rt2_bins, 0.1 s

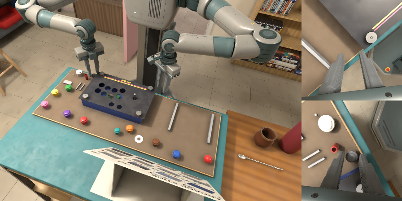R 447 -175 58, 0 0 -100, -79 62 0, 32. L 452 208 111, 0 0 -100, -55 -83 0, 32. Base. Camera 1128 320 825, -62 -15 -77, -32 94 8

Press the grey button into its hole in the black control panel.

0 128 128 128 128 128 128 192 128 128 128 128 128 128 191 128 128 128
